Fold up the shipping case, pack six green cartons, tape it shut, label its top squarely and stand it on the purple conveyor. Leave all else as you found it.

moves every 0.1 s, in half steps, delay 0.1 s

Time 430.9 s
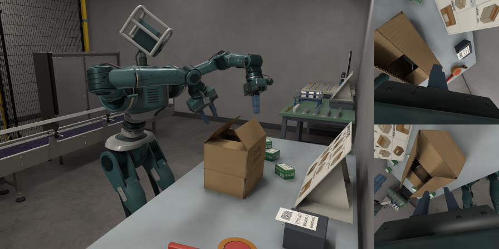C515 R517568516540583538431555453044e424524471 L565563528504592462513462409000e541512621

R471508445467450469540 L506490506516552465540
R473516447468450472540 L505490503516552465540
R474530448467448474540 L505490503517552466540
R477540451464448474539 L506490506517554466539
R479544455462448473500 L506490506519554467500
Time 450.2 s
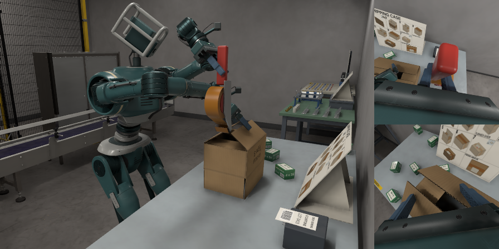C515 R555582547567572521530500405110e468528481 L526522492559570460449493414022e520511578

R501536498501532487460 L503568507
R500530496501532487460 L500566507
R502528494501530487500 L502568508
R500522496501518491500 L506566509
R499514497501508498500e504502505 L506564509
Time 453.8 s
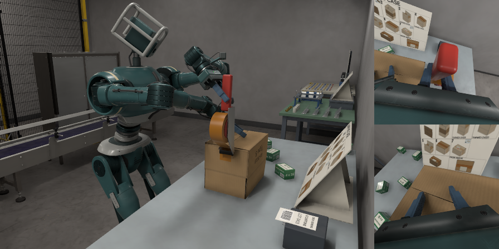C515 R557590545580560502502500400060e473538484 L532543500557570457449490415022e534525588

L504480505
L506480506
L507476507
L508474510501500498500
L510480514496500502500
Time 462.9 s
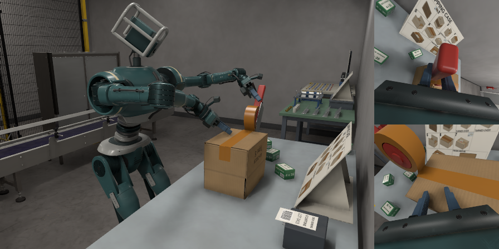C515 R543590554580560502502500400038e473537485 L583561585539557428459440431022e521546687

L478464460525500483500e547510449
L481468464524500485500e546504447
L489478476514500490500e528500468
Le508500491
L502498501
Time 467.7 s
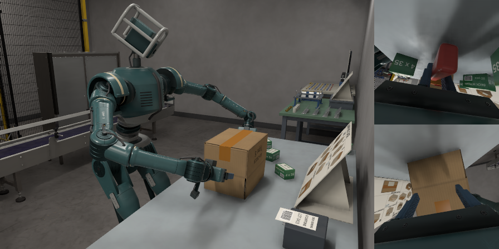C515 R526615498547540578414500551090e428573460 L577639633474570433594501465024e527563678

R500500500
hold
hold
hold
L502476511
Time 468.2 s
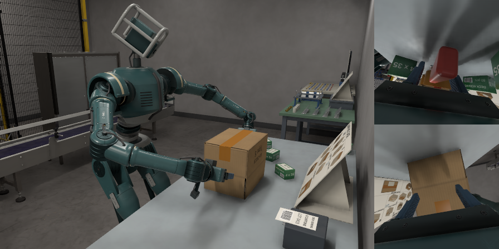C515 R526615498547540578414500551090e428573460 L577640633475571434594500465058e527563678

L509434530
L514404530498502499500
L508400510497502501500
R502500501 L502426468492504505532
R504500505 L494462420488506507500
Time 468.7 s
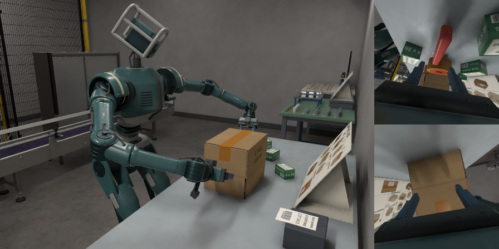C515 R526615498547540578414500551090e428573460 L579620637475570433593500464058e524555683

R506502506499500502500 L488488390485508509500
L488494383483508508500
L488492383481510507500
L488492383483510508500
L488494383483508508500e530526450
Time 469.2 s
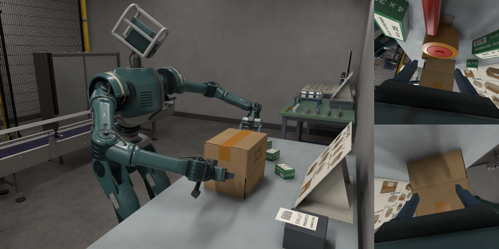C515 R527615499547541578414500551090e429573460 L576617610465559427590501457090e529560676

L487494384483508508500e530522446
L487494384483508508500
L488492385484508506500
L491494411487506506500
L496498459
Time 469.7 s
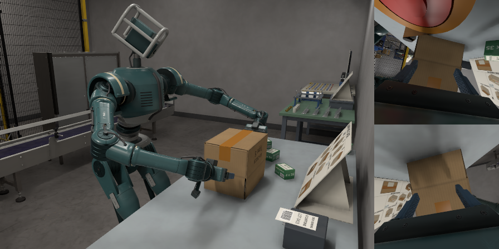C515 R527615498547541578414500551090e429573460 L572615579455544422586500450090e537567660

hold
L501500503
hold
R500500500
R501500503 L498500499
R506500513 L493500486
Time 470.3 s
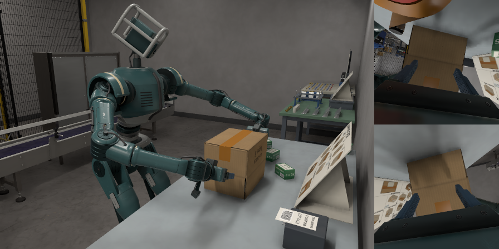C515 R527615498547541578414500551090e429573460 L572615573453541422586500449090e538569657

R511500524 L485502471500502500500
R515500529 L481504466
R514500530501502498500 L484502470500502500500
R514500530 L484502473
R511502526500502500500 L487502475498502499500
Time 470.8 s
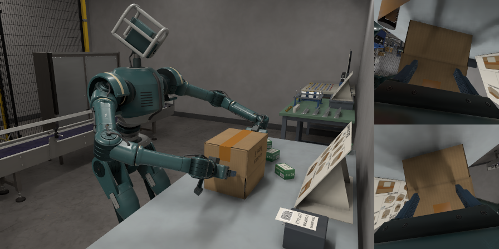C515 R530615505548540578415500552090e431574462 L567615566452541422585500447090e539570654

R508500517 L492502483
hold
hold
R508500510 L490500489
R508496513498502496500 L489498488498502499500
R508480513490502482500 L489482488489502484500
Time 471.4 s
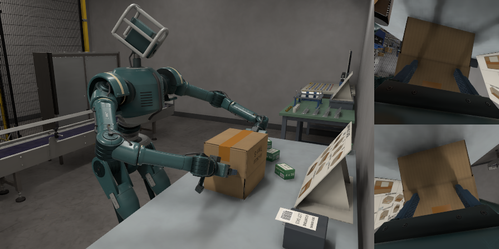C515 R531615507548541578415500552090e432574462 L567615564453541422585499448090e539570654

R508464513482500465500 L489464488477502469500
R506460513481500456500 L487460487472504463500
R506464513482500455500 L487466487470506462500
R507472514482498455500 L487474487467506462500
R507476514483498453500 L487480487466508464500
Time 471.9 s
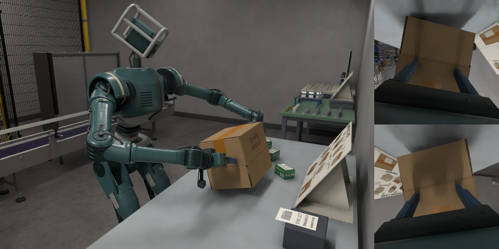C515 R531607507560536572420536548090e425574460 L567607564464536414580464452090e536569662

R506482516485496452500 L487486487466510464500
R506488513485494452500 L487492487468512465500
R507496514487492454500 L485498486468512465500
R507500514487490454500 L484504487467514467500
R506506516486488455500 L484510487468516465500
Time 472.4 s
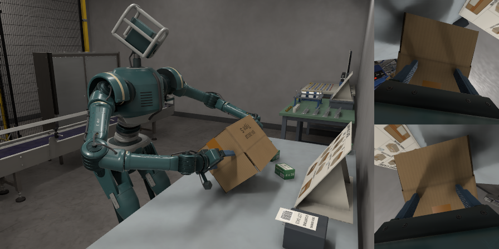C515 R531605507568520571441573536090e420582463 L567604564469520407559427465090e532574665

R506508516486488455500 L487514487468518465500
R506504516486486455500 L487510487471520464500
R507496514484484454500 L485502486471520464500
R506494516483482456500 L485500486472520463500
R508494517482482458500 L488502485473520464500
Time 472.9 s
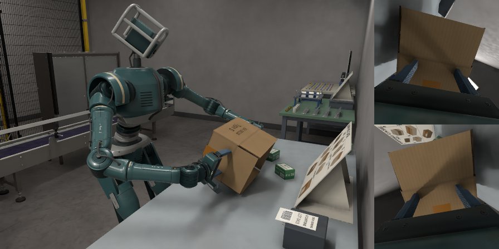C515 R531606507563505577472595516090e422593471 L567606564460503409528405484090e531582658

R508496517482480458500 L488504485476522463500
R506496516481480459500 L488502485477522461500
R506496516478480460500 L490504486478520460500
R506498516477480461500 L490504486481520459500
R505500515477480461500 L489506488482522458500
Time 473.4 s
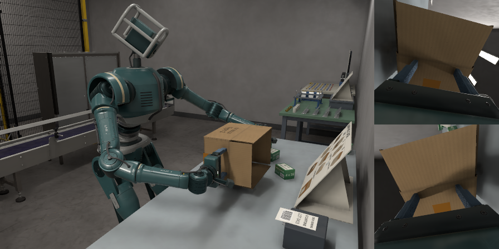C515 R532607507550502587507600494090e430595475 L567606564445499416492400506090e534585646

R505502515475480462500 L490508489482520458500
R505502515472482463500 L492510487485518457500
R504502517471482464500 L492508487485518457500
R504500517471482464500 L492506487486518455500
R505498515470484466500 L492504487487516454500
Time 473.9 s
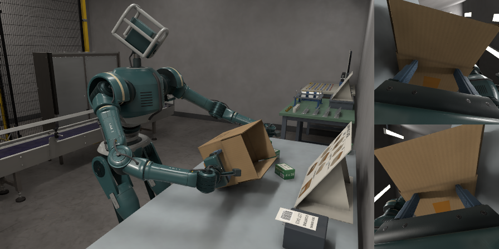C515 R531608507538510592541587473090e438592476 L566607564434509426459413527090e538583636

R505498518468486465500 L493502488487512454500
R505498518468486465500 L493502488486510455500
R505502518468488465500 L494506487484508454500
R504508517466490464500 L493510486485508452500
R504514517467492462500 L493516486484506454500
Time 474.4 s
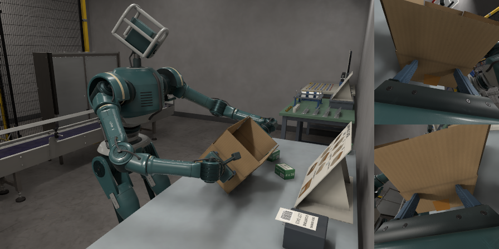C515 R531609507534528590569558457090e440589474 L567608565434526430431442543090e539580638

R506518516470494462500 L493522486482504455500
R505524518470496462500 L493528486482502455500
R504530517471498460500 L493532486481502456500
R505538518474498459500 L493538486478500457500
R505540518476498463500 L492544487478500460500
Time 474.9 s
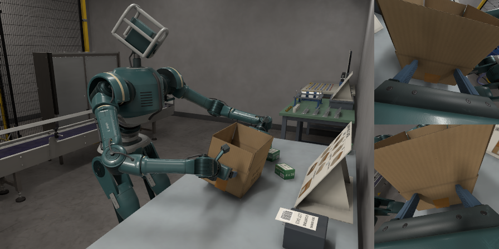C515 R531617507545540580584512447090e432592473 L567616565447540425416488553090e535583648

R505526518486498477500 L492534487487500475500
hold
R506504516501498498500
R506504516
hold
R502502508 L495510492502498501500
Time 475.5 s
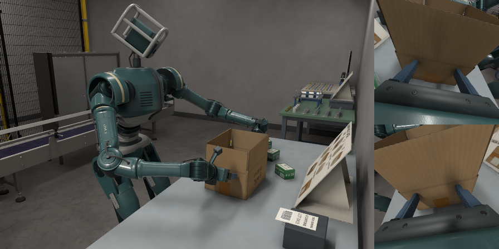C515 R531619507549541577585500447090e430594474 L567619565452541423415500553090e533584650

R480494475498502503500 L518506524508494503500
R452480438494508506514 L543502559519490503500
R436458418487520513500 L556494567534482506500
R432444425481530521500 L551498554548476510514
R431438429478534526500 L550502544555470511500
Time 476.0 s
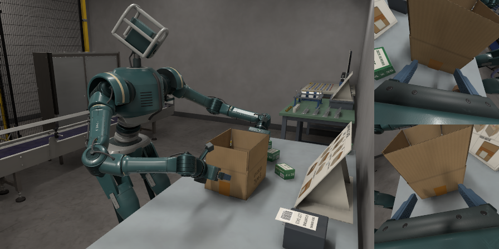C515 R521613494553550569578502438104e420589467 L576619575457553427411487544090e535580652

R429438430478536526500 L550502544555468511500
R429436430478536526500 L548500543552466508500
R429436430478536526500 L547500545552464505500
R429436430478536526500 L547500545548462503500
R433442435480534523500 L548498543547458502500
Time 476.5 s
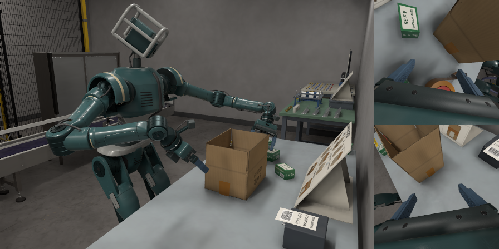C515 R499594473555577533549502413104e394563457 L590619588473584452405468497104e540568652

R457464460487522516500 L548498543546456499500
R485488486 L548498543545456496500
L550496544543456492500
L550494544541454488500
L547494545540454486500
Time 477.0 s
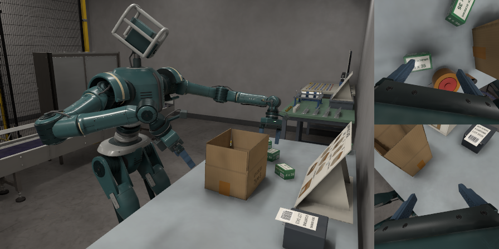C515 R493589468553582523540500408104e391559457 L604619600492598483416484448104e544561648

L544494543536456488500
L527496525522472493500
L509500508509490497500
L501500503
hold
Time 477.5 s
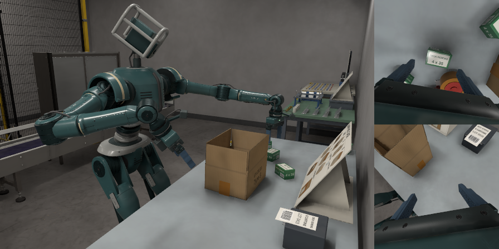C515 R494589468553582523540500408104e391559457 L610618606500600500429500429104e545559643

L498506499
L498532499
L497560498
L497572498
L498568499
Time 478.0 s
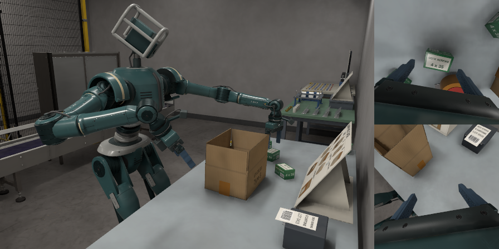C515 R494590468553582523540500408104e391559457 L609627605500600500429500429104e545562643

L500556500
L500544500
L499524502
hold
L500500500
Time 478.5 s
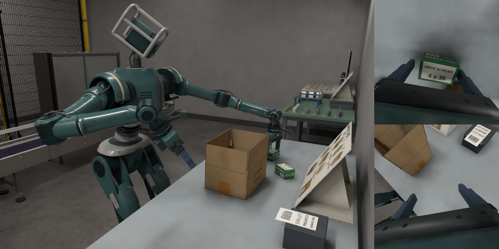C515 R494590468553582523540500408104e391559457 L609638606500600500429500429104e544567639

L500500500500500500466
hold
hold
hold
hold
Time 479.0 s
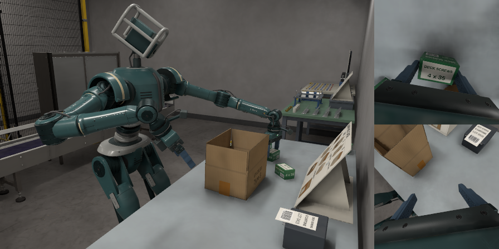C515 R494590468553582523540500408104e391559457 L609638605500600500429500430081e544567639

hold
L500496500
L500474500
L501446498
L500428500
L500426500
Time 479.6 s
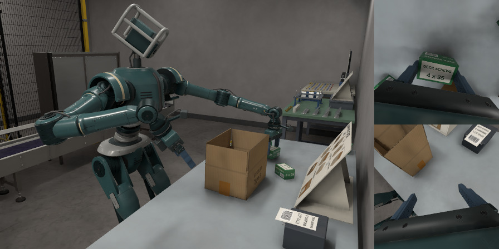C515 R494590468553582523540500408104e391559457 L609633605500600500429500430080e544565641

L500452500499500502500
hold
hold
hold
L481458481500518500500
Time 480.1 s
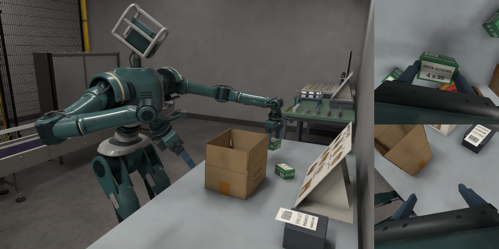C515 R494590468553582523540500408104e391559457 L609623606500600500429500429080e545561643

L466418461500538500500
L458398454500544500500
L458402454500544500500
L458402454500544500500
L457404453499546502500
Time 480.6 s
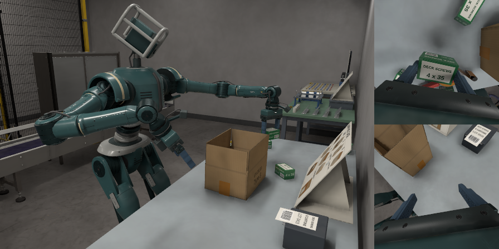C515 R494590468553582523540500408104e391559457 L600601595501600500409500458080e545553647

L451410447499548502500
L444422440500548500500e508464481
Re498492499 L434446429500548500500
L428470420500548500500
L426486416500546500500e509486460
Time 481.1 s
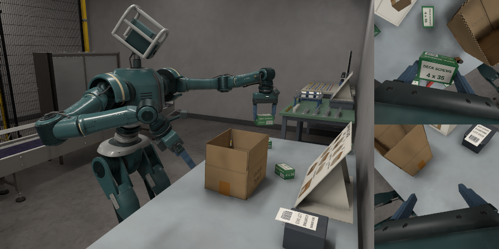C515 R494590468552582523540500408104e391559457 L586582581500600499400500497080e547546643

L424496415500544500500e507490457
Re500500500 L424498415500544500500e505490448
L423500417500544500500e503482447
L431498422500540500500e500478448
L441498436499534502500
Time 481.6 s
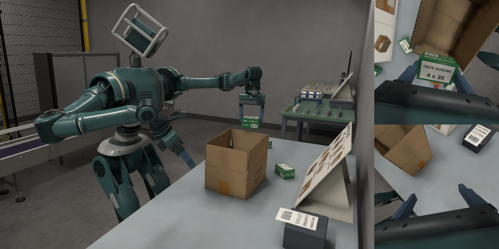C515 R494590468552582523540500408104e391558457 L565581559501600500408501539080e548542630

L465500463499520502500
L490498486
hold
hold
L502536497500498500500
